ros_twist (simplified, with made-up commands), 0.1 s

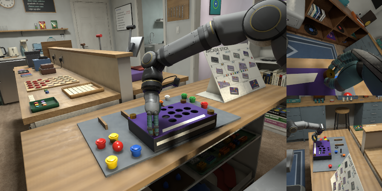R 420 225 81, 0 0 -100, -73 68 0, 18, tips 13 23 104, 20 55 105, 5 54 105. Base. Camera 1 498 358, 82 -47 -31, -51 -86 -6

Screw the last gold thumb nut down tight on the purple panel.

twist: {linear: {x: 0.000, y: 0.000, z: 0.000}, angular: {x: -0.01, y: 0.02, z: -1.90}}
gripper: {position: 0.004}
thumb: {thumb_x: 0.000, thumb_y: 0.000, thumb_z: 0.000}
index: {index_x: 0.000, index_y: 0.000, index_z: 0.000}
middle: {middle_x: 0.000, middle_y: 0.000, middle_z: 0.000}
cmd_vel: {linear: {x: 0.000, y: 0.000}, angular: {z: 0.00}}
